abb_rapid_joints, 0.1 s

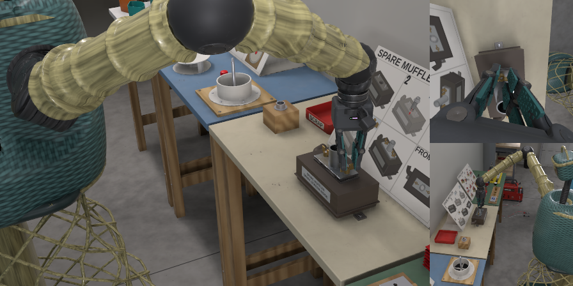R joints 144 52 19 110 -67 -60 -33, 668 -430 132, 1 0 -100, -91 41 -1, 17. Torso joints 662. Base. Camera 44 -1319 812, 28 82 -50, 93 -37 -7
MoveAbsJ [143.6,52.5,19.2,110.4,-67.4,-59.8,-33.0], vmax, fine, tool0;
g_MoveTo 17.0;
Set_torso [661.6];
Set_base [0.0,0.0,0.0];

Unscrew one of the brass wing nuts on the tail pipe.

MoveAbsJ [145.0,49.3,15.8,110.6,-64.5,-56.7,-7.4], vmax, fine, tool0;
